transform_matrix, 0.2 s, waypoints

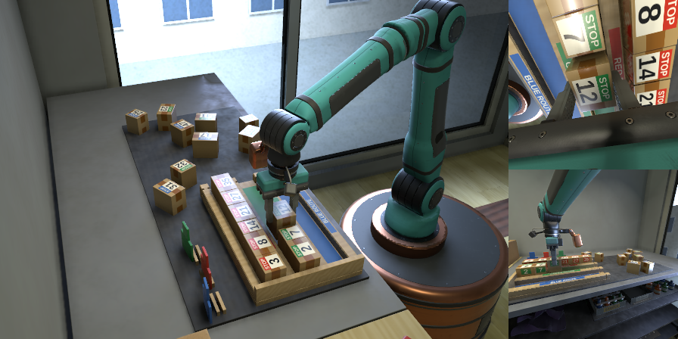R 566 404 97, 0 0 -100, 95 32 -1, 49. Camera 677 1324 852, -4 -83 -56, -100 5 0
matrix: -0.322 0.947 -0.005 0.566 0.947 0.322 -0.002 0.404 0.000 -0.005 -1.000 0.097; gripper: 0.049

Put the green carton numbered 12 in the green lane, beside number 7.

matrix: -0.333 0.943 -0.006 0.564 0.943 0.333 0.000 0.410 0.002 -0.006 -1.000 0.078; gripper: 0.047
